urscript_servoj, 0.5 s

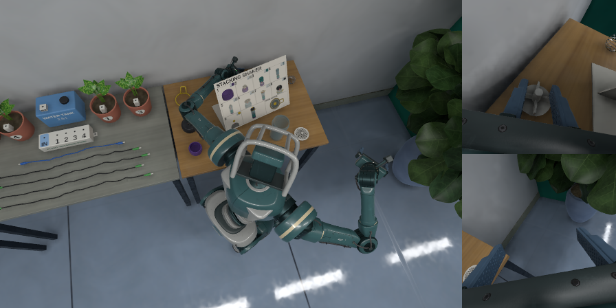R joints 61 50 -26 125 -126 95 38, 507 -244 1083, 81 13 -57, 16 -99 0, 110. L joints -4 71 5 78 97 -34 149, 524 595 839, 84 -6 -54, -7 -100 1, 34. Torso joints 301. Base. Camera -279 -144 2194, 27 27 -93, 76 -65 3
servoj([1.0693, 0.8753, -0.4506, 2.1780, -2.2001, 1.6581, 0.6607]) # right
rq_move(1) # right
servoj([-0.0752, 1.2361, 0.0937, 1.3653, 1.7005, -0.5907, 2.5958]) # left
rq_move(177) # left
set_torso([0.301])
set_base([0.000, 0.000, 0.0000])

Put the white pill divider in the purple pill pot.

rq_move(239) # left
set_base([0.000, 0.000, -0.0002])
